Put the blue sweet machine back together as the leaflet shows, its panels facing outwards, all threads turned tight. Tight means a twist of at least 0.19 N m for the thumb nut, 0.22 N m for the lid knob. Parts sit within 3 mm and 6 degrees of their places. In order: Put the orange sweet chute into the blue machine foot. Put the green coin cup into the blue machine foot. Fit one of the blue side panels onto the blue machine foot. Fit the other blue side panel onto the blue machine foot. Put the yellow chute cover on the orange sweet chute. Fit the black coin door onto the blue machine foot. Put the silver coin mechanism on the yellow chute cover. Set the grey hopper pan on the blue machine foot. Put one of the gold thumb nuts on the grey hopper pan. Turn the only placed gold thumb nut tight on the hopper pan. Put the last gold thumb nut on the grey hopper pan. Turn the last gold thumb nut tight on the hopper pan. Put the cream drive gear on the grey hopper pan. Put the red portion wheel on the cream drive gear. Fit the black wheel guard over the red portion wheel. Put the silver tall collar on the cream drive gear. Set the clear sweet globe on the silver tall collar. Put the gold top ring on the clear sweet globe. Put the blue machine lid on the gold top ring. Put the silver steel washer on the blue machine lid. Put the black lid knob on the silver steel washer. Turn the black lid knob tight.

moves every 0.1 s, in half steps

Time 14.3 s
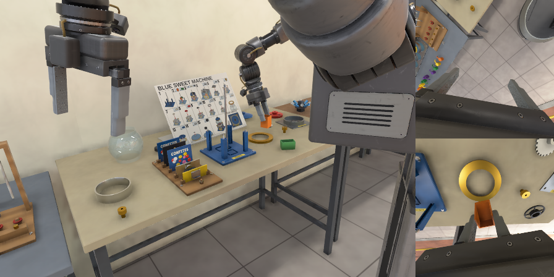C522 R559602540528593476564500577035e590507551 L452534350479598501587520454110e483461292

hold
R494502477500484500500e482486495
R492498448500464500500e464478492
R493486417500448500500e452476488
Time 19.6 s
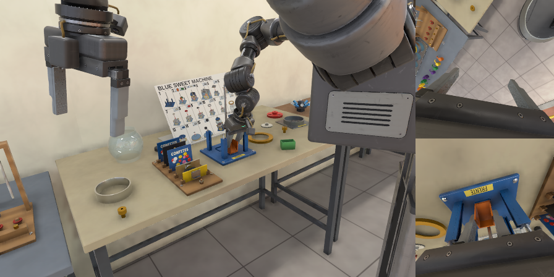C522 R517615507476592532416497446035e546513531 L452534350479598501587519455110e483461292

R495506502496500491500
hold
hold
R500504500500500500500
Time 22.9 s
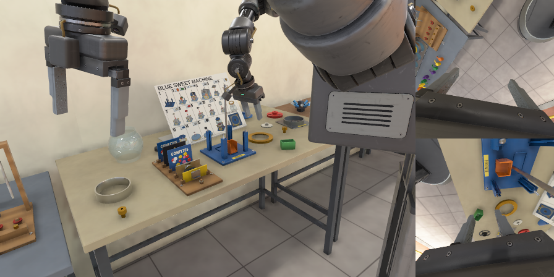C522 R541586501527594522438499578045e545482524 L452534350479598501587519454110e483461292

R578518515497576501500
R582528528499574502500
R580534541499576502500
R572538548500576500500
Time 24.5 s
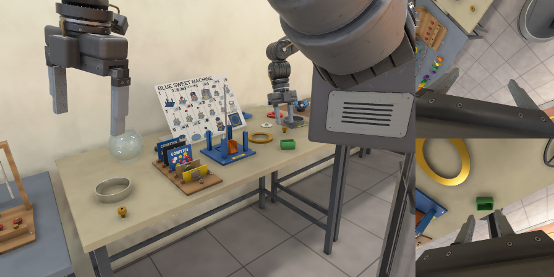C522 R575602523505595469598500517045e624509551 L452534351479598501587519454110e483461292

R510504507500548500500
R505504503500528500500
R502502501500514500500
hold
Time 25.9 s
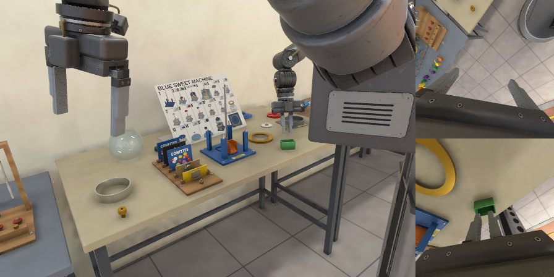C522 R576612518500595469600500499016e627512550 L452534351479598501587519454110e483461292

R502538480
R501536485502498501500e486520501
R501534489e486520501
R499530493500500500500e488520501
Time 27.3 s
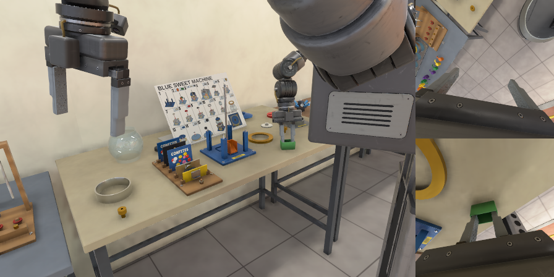C522 R576620515500595469600500499031e623517551 L452534351479598501587519454110e483461292

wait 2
R497482501
R493458501
R476432507
R461418513500498500500
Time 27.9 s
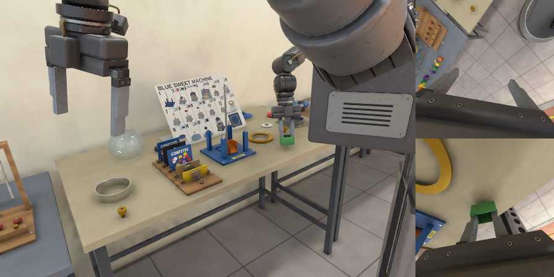C522 R575613516500595469600500499031e625515551 L452534351479598501587519454110e483461292

R438412521500494500500
R422416526500492500500
R408428528500490500500
R402438529501488498500e404464505
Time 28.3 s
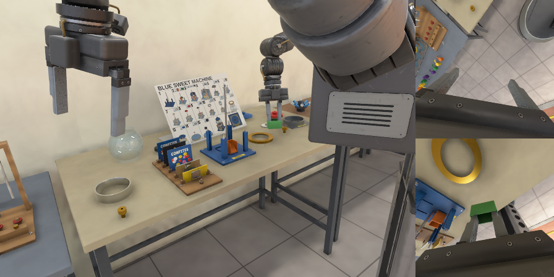C522 R561596521501595469600501504031e616509552 L452534351479598501587519455110e483461292

R399448527499484497500e391464500
R394454529500482500500e387460494
R392460528500478500500e382454487
R389462529500476500500e376450476
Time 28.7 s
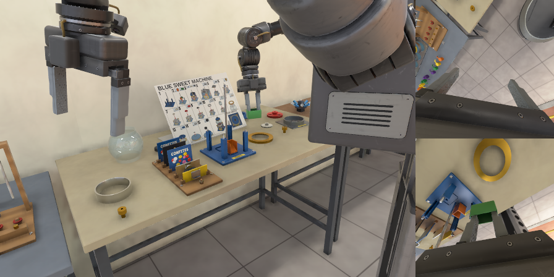C522 R540586527505595469599500516031e595501552 L452534351479598501587519454110e483461292

R392470524500474500500e373452466
R393478517500472500500e374454455
R404492505502472501500
R415508493502474501500
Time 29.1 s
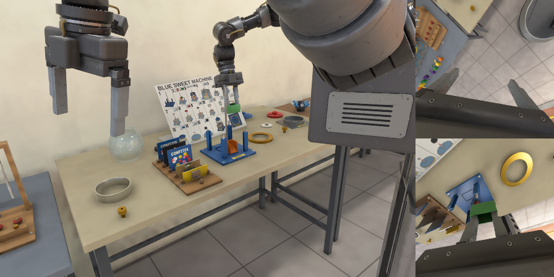C522 R519581530511595470594500534031e570493544 L452534351479598501587519454110e483461292

R433524477500474500500
R447536467499476502500
R467538464499478502500
R483536464502480501500
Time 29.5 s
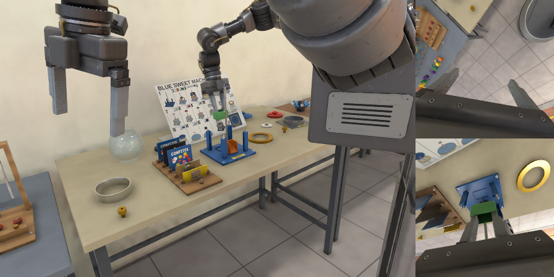C522 R508587525516595472587500549031e554496536 L452534351479598501587519454110e484461292

R495522475502488501500
R499512486500494500500
hold
hold
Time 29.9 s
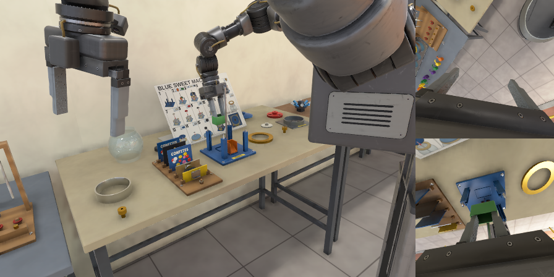C522 R507590521517595474584500555031e552497534 L452534351479598501587519454110e484461292

hold
hold
hold
R510516490497500494500
R518532480495500488500
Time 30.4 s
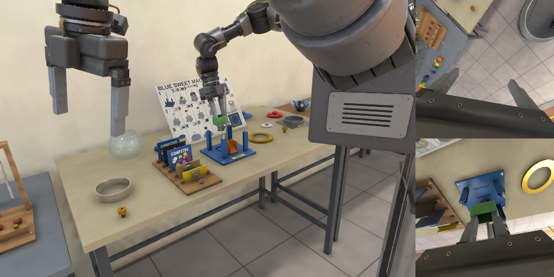C522 R508591520520594472584499554031e552498534 L452534351479598501587519455110e483461292

R515556481
R505568491498500495500
R503576499
R502576501
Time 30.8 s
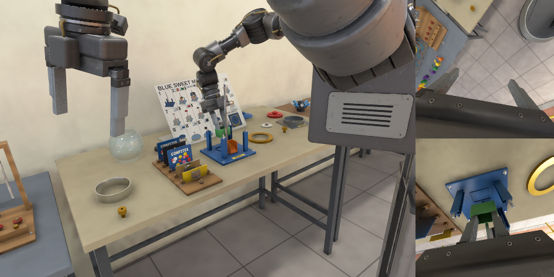C522 R510604519523593471584496555031e548506532 L452534351479598501587519454110e484461292

R500570500
R500560500
R500542500
R500524500
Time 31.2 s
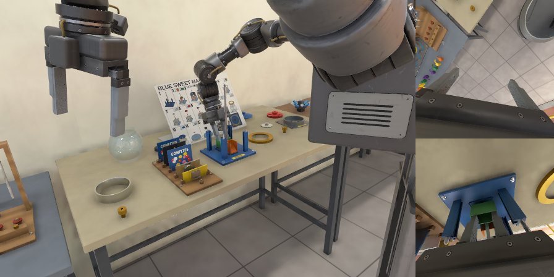C522 R510614519523593471584496554031e546515531 L452534351479598501587519454110e484461292

R498512499
R498510499
R495508502
R492506502
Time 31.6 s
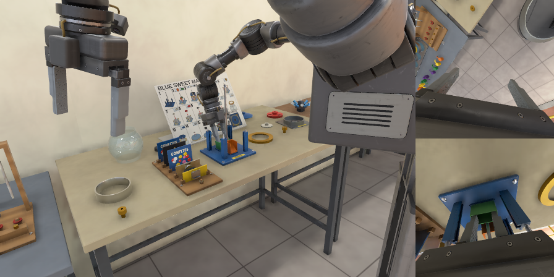C522 R509616519523593471584496555031e545516530 L452534351479598501587519454110e483461292

R492506502
R494504503501500503500
R496506503503500506500
R499508502503500511500
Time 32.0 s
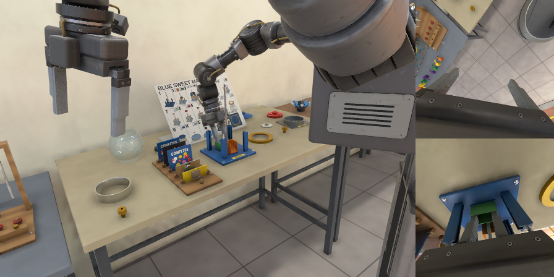C522 R509617518522593472584497555031e545517530 L452534350479598501587520454110e484461292

R502508501505500512500
R503506499504500509500
R502504501
hold
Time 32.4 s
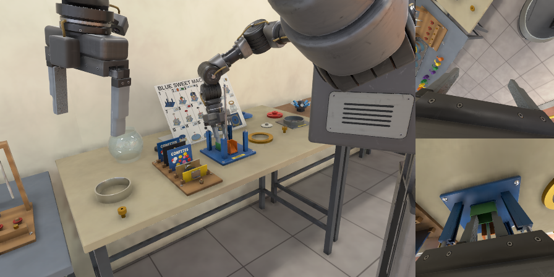C522 R509617518517595474584500555031e549516533 L452534351479598501587519455110e484461292

hold
R500502500500500500490
R500502500500500500490
hold
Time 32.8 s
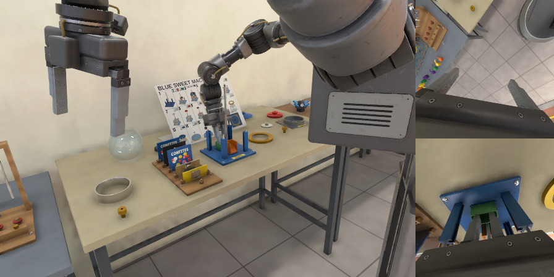C522 R509617518517595474584500555021e549516533 L452534351479598501587519455110e484461292

hold
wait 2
R500484504
R496462507500500500497e501466503
R493440512
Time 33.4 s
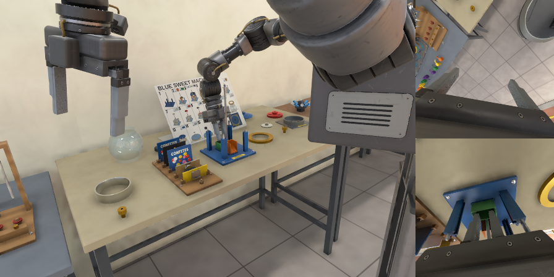C522 R509612519517595474584500555018e550513534 L452534351479598501587519454110e483461292

R493428512
R492420514
R490420515500504500500
R485430515500514500500
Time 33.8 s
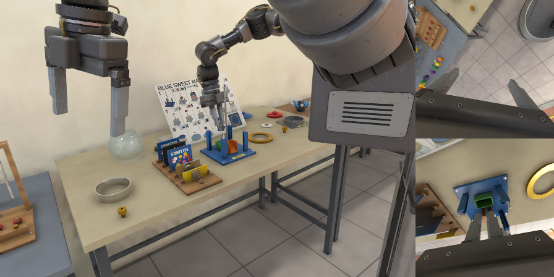C522 R507597522516595474585500553018e551503535 L452534351479598501587519454110e483461292

R480440516502526501500
R466444516502538501500
R451446515504546502500
R436454502504550500500
